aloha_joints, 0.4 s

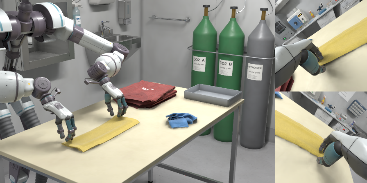R joints 80 63 -83 125 22 -67 78, 629 -233 37, 9 -1 -100, 100 -4 9, 29, tips 21 33 154, 30 83 155, 6 83 154. L joints 70 50 -71 126 18 -81 76, 622 142 35, 8 1 -100, -99 -6 -8, 29, tips 21 -33 153, 30 -82 154, 6 -83 154. Torso joints 471. Base. Camera 1883 -1396 764, -56 77 -29, 81 59 0
[1.213, 0.879, -1.242, 2.191, 0.310, -1.410, 1.333, 0.24, 0.021, -0.033, 0.153, 0.030, -0.082, 0.154, 0.006, -0.083, 0.154, 1.394, 1.095, -1.443, 2.183, 0.388, -1.168, 1.359, 0.24, 0.021, 0.033, 0.154, 0.030, 0.083, 0.155, 0.006, 0.083, 0.154, 0.471, 0.000, 0.000, 0.000]

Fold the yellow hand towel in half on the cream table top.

[1.209, 0.880, -1.243, 2.186, 0.303, -1.403, 1.334, 0.24, 0.021, -0.034, 0.153, 0.030, -0.083, 0.154, 0.006, -0.083, 0.154, 1.389, 1.092, -1.444, 2.179, 0.381, -1.164, 1.362, 0.24, 0.021, 0.034, 0.153, 0.030, 0.083, 0.155, 0.006, 0.083, 0.154, 0.471, 0.000, 0.000, 0.000]
